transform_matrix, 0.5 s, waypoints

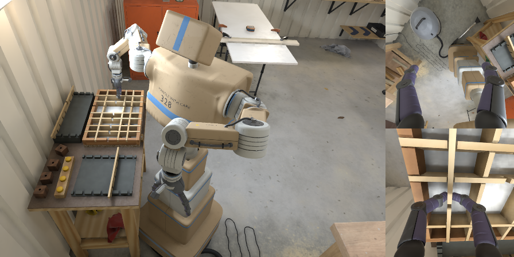R -113 -629 55, 4 3 -100, 77 64 5, 2, tips 0 -10 145, 0 9 144. L 403 213 335, 0 0 -100, 0 -100 0, 126, tips 0 75 146, 0 -74 147. Base. Camera 779 495 1137, -62 -37 -69, -58 81 8
right matrix: -0.640 0.768 0.037 -0.113 0.768 0.639 0.029 -0.629 -0.001 0.047 -0.999 0.055; gripper: 0.002; thumb: 0.000 -0.010 0.145; index: 0.000 0.009 0.144
left matrix: 1.000 0.000 -0.002 0.403 0.000 -1.000 -0.001 0.213 -0.002 0.001 -1.000 0.335; gripper: 0.126; thumb: 0.000 0.075 0.146; index: 0.000 -0.074 0.147
base: 0.000 0.000 0.000

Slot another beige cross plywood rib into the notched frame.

right matrix: -0.620 0.785 0.019 -0.112 0.785 0.619 0.017 -0.630 0.002 0.026 -1.000 0.071; gripper: 0.046; thumb: 0.000 -0.038 0.145; index: 0.000 0.036 0.146
left matrix: 1.000 0.000 -0.002 0.403 0.000 -1.000 -0.001 0.211 -0.002 0.001 -1.000 0.336
